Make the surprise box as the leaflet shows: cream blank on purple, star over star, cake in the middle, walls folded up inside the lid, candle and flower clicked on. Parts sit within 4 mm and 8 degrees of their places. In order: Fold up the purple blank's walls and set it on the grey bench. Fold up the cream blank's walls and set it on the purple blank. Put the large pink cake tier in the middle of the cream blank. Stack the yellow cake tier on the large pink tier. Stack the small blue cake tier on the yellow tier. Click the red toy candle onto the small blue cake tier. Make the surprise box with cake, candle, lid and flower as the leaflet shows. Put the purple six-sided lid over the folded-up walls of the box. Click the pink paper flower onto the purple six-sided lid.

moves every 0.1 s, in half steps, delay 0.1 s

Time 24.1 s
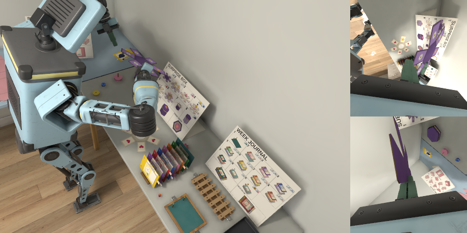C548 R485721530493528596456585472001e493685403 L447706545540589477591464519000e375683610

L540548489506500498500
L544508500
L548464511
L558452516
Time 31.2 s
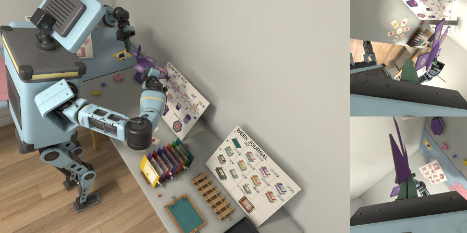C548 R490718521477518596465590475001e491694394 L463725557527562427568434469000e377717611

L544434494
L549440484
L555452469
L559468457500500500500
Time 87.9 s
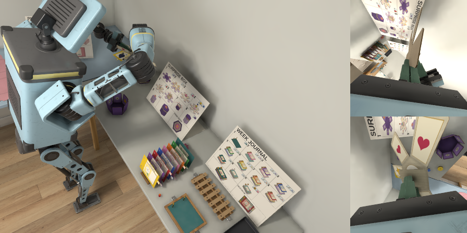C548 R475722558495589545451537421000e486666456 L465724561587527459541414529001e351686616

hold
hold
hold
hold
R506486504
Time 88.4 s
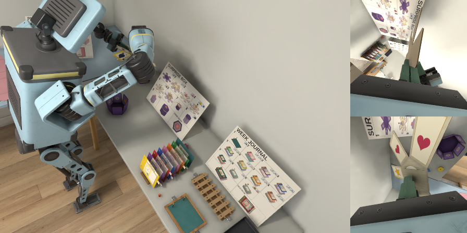C548 R475724558495589546451538421000e486666456 L465724561587527459541414529001e351686616

R513470508
R521450512
R526438515
R524442515
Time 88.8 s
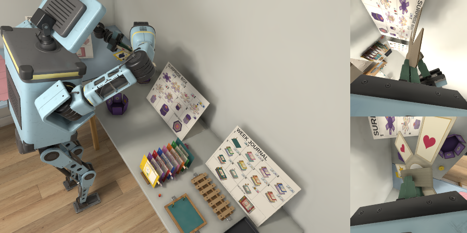C548 R478717559495589546451538421000e486665457 L465724561587527459541414529001e351687616

R519460513
R511478507
R503492501
hold
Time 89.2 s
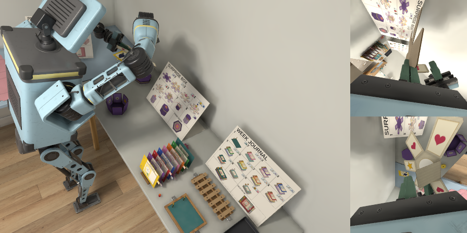C548 R482708562495589546451537421000e484664460 L465724561587527459541414529001e351687616

hold
hold
hold
hold
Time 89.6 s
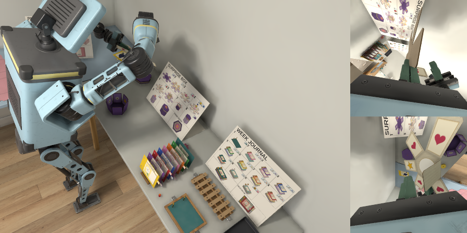C548 R482708562495589546451538421000e484664460 L465724561587527459541414529001e351687616

hold
R494498483e499488485
R489496468
R487490462
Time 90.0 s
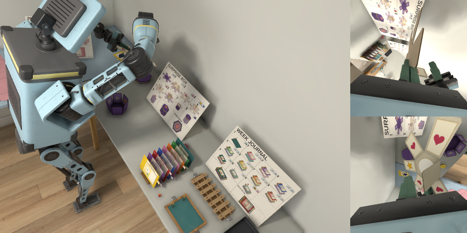C548 R481708561495589546451537421000e484663458 L465724561587527459541414529001e351687616

R489488466501500502500
R500472481501498502500 L501500502
R508464487503492503500 L497498505499502498500
R506468460513476506500 L493494511499506496500
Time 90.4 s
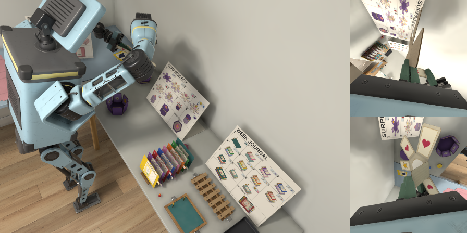C548 R480704554494588546451538421000e484660451 L465724561587527459541414529001e351687616

R502480430522460509500 L491492516500508494500
R509516421529448511500 L487490519501510489500
R519556430534438512500 L485488524501514489500
R525574443532438513500 L486490528501514489500
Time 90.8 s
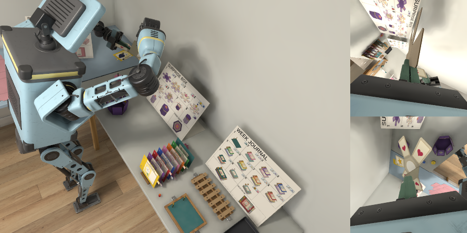C548 R481701541475580555471548417000e493670436 L463722564586522453538412527001e345695617

R525568449527444512500 L487490525501512489500e475554502
R520552458520456508500 L487492519499508492500e481542500
R511534469514470504500 L491494511500506494500e489524499
R505518484507484502500 L495496504e496512499
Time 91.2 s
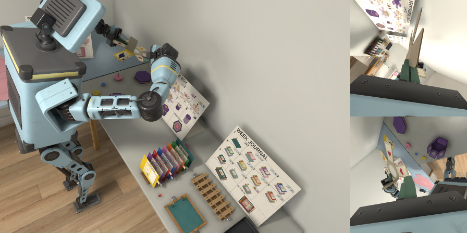C548 R486715530446565554500564423000e499692426 L460721569582517446534409524001e340705618

hold
L500500500
hold
hold
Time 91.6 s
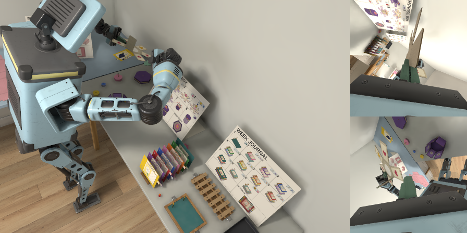C548 R487717528442563552505566425000e500695426 L459720570582516445533408523001e339707618

hold
hold
L501500497
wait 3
R487512513
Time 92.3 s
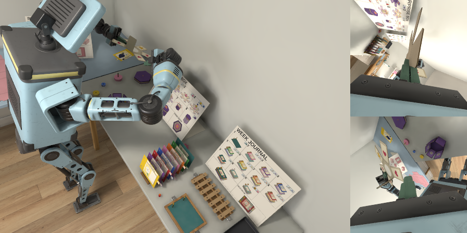C548 R487717528442563552504566425000e500695426 L460720569582516445533409523001e339707618

R475526525
R465530541
R466520551502500499500
R485484549
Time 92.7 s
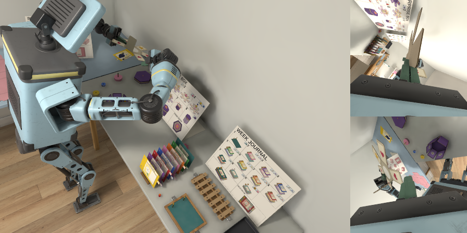C548 R482721533442563552504566425000e500696430 L460720569582516445533409523001e339707618

R504446543
R504434549
R493448561
R480470572
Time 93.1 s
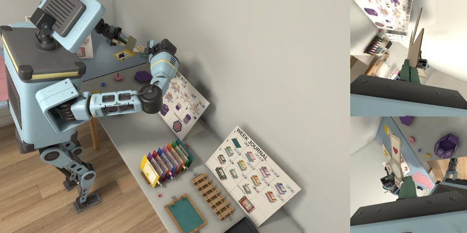C548 R481713544442563552505566425000e499692441 L460720569582515445533408523001e339707618

R468490574e482482567
R459514566
R457532554 L500500500
R463538535
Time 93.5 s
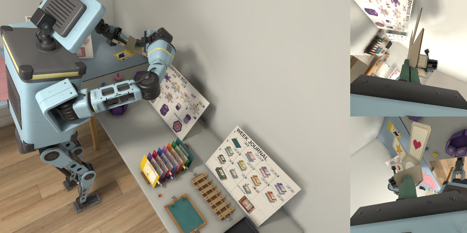C548 R474711560442563552505566425000e495689456 L460720569582516445533409523001e339707618

R475534519
R488520508
hold
R500500500
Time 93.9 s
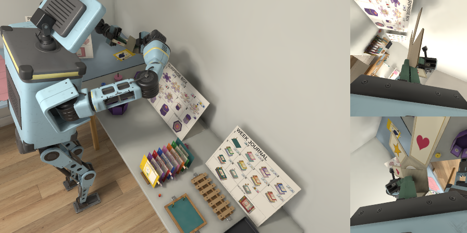C548 R468717565442563552505566425000e494692460 L460720569582516445533409523001e339707618

hold
hold
R502498499
R507484502
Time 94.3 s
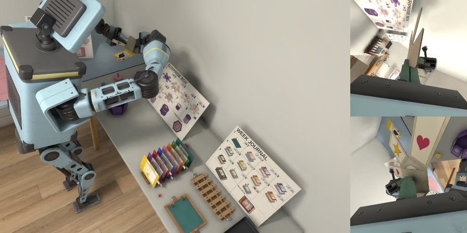C548 R468717565442563552505566425000e494692460 L460720569582516445533409523001e339707618

R515464506
R520446510
R525436511
R522444509
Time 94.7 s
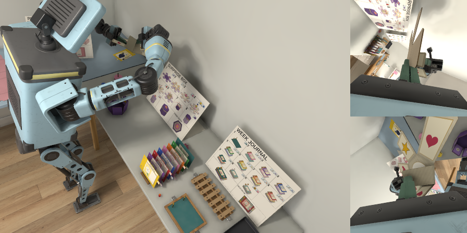C548 R472708567442563552505566425000e493689462 L460720569582516445533408523001e339707618

R515460508
R508480504
hold
hold
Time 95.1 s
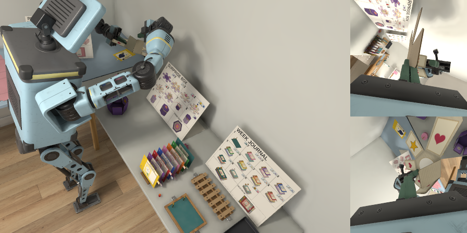C548 R475701568442563552505566425000e490684466 L460720569582516445533409523001e339707618

hold
hold
hold
hold
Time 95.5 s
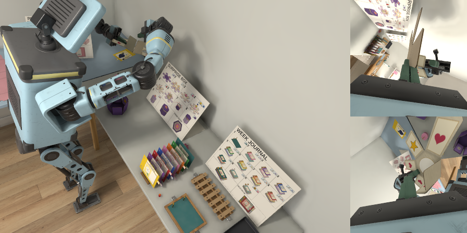C548 R475701568442563552505566425000e490684466 L460720569582516445533409523001e339707618

R508508485
R513512470499498498500
R518508465
R519500468
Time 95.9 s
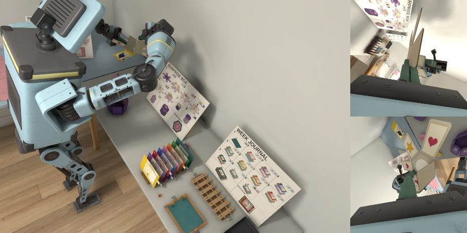C548 R477703564442563552506566425000e492685463 L460720569582516445533409523001e339707618

R518486479502498499500 L500500500501500497500
R518472484508496497500 L502500499506504494500
R527476460522492489500 L506498500516510484500
R534494430535486478500 L512498498527518474500
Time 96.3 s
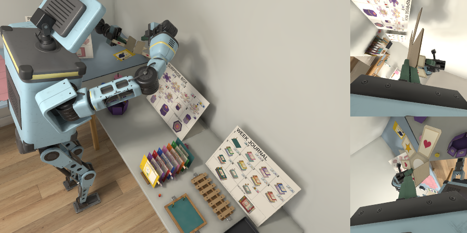C548 R481699558442562553509570429000e493685458 L460720569581515443530406519001e340708618

R536518418547478465500 L517498494539524464500
R535536427552472455500 L519494494546530455500
R539544451551470445500 L520492497549532450500
R545542470547470438500e506538448 L520492497548532448500
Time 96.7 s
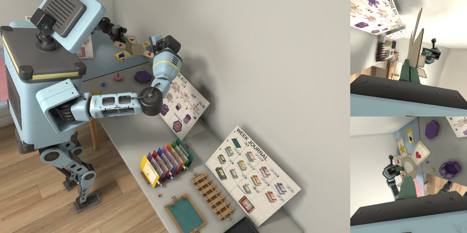C548 R489704542449556565542583462000e500693437 L464719568572511431501401485001e346716617

R554532478539472432500e501522460 L520492496551534449500
R561520475532476430500e499512466 L521490493549532452500
R555508475522482440500 L516490492539526460500
R542498480513488456500 L511492494528518472500
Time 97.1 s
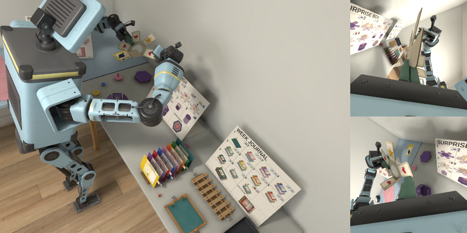C548 R501710537464558573582557495000e500700427 L468717567557515419459420456001e359720616

R522498491504496475500 L506496498516510484500
hold
R500500500500500500500
hold
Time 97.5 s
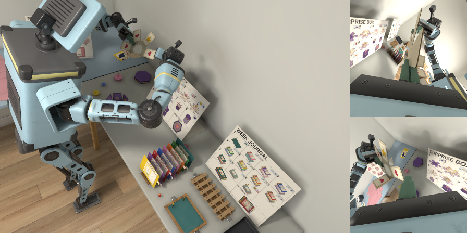C548 R505709535471561574590543500000e500699424 L469716567553517417448429452001e364720615

hold
R493512517500500500500
R486522534
R475526546499498498500
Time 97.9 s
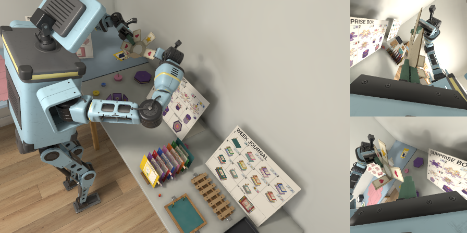C548 R504711537471560574590543500000e500700425 L469716566553517417449429452001e364720615

R462518544
R451490516
R442462490
R432456487
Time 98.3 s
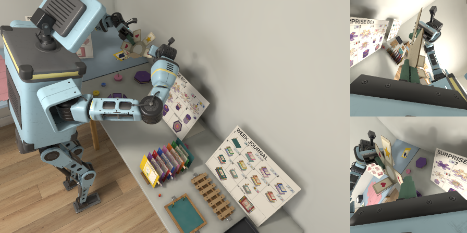C548 R495711543471561574591542501000e500700430 L469716567553517417449429452001e363720615

R425468502
R423488523
R429506540e498480532
R445524550
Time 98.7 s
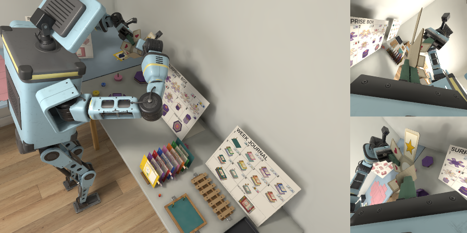C548 R479706545471561574591542501000e500694430 L469716567553517417449429452001e364720615

R461536555
R480538547
R492530534
R499516517
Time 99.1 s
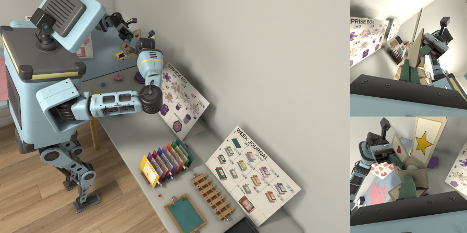C548 R472713556471561574591542501000e499694440 L469716567553517417449429452001e364720615

hold
R500500500
hold
hold
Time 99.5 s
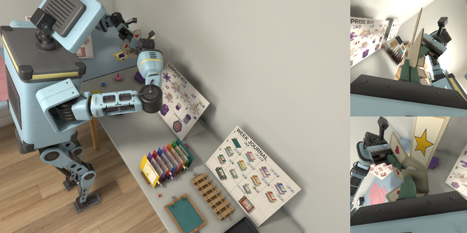C548 R472715557471561574591542501000e499695442 L469716566553517417449429452001e364720615

R499498498
R492486490
R483472480
R473458469
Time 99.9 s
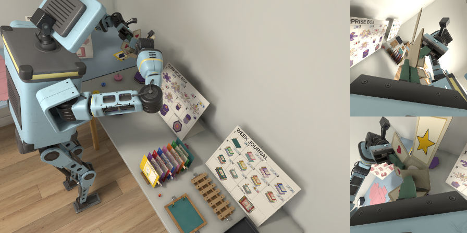C548 R470713556471561574591542501000e499694441 L469716567553517417449429452001e363720615

R468450462
R474454466
R482468477
R490486489
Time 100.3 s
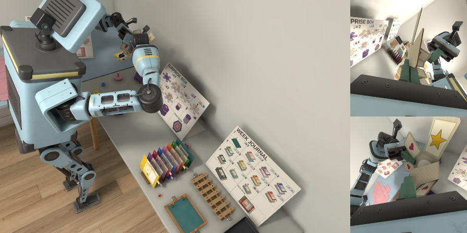C548 R465703548471561574591542501000e499689436 L469716566553517417449429452001e363720615

hold
hold
hold
R500498500
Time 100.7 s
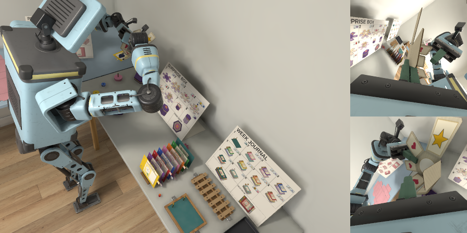C548 R464702548471561574591542501000e499688435 L469716567553517417449429452001e363720615

hold
hold
hold
hold
R511492488499500498500
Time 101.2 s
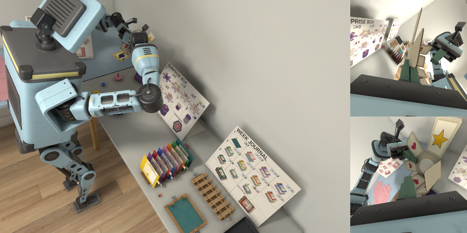C548 R464702548471561574591542501000e499688435 L469716567553517417449429452001e363720615

R524484471501498496500 L498500501502500499500
R542478456502490487500 L496498499511502496500
R556480454504482473500 L494498500525506492500
R558484477503474453500e497488486 L489496499539510485500
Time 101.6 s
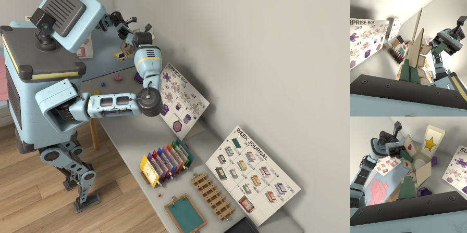C548 R471698541472562573594535506000e499688430 L468716567553521418447433448001e363720615

R551490506502470436500e494472515 L483498499551514481500
R539480527500474424500 L478498499558516478500
R532466534499482420500 L478496499558516478500
R525460523497490434500 L482498497549512484500e495458504
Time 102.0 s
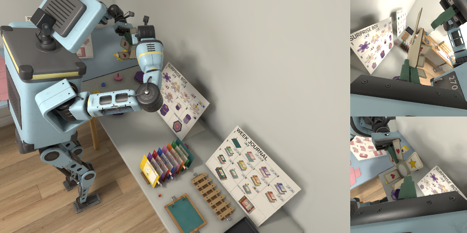C548 R481694543491571570596486526000e498683431 L465715566549545425432466435001e363712616

R518462511496496451500 L489500497536508488500e494466502
R509476503497500473500 L495498497519504494500
R503492501499502492500 L497498499506502498500
hold
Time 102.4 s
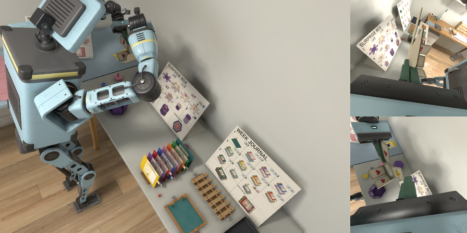C548 R484687545511572569586459529000e494674436 L462715566549557434427486433001e362705616

hold
R503514514
R503530528501498497500
R498546539
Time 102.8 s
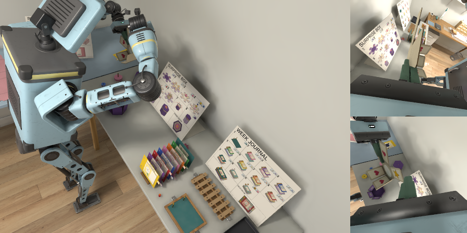C548 R485690547511572569586458529000e494674437 L462715566549557434427486433001e362705616

R488550534
R463536502
R437518470
R429520465
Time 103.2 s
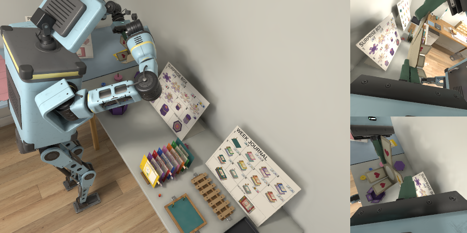C548 R479698550511571569586457530000e495678441 L463715567549557434427486433001e362705616

R432536479e499494496
R441554501
R454564520
R474566536
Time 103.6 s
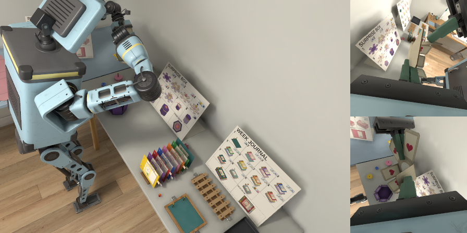C548 R465708547512571569586457529000e495677441 L462715566549557434427486433001e362705616

R490562546
R503548541
R511530532
R508514518
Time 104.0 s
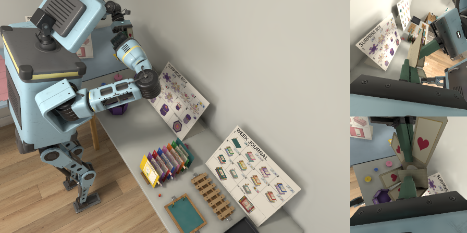C548 R463719556511571569586458530000e495683450 L462715566549557434427486433001e362705616

hold
R500500500
hold
hold
R499500498
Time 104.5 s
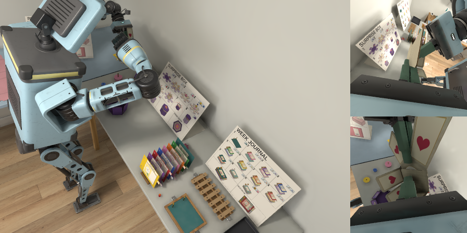C548 R464721557511571569586458530000e495684452 L462715566549557434427486433001e362705616

R487496487e499488492
R474492473
R459486459
R453486453
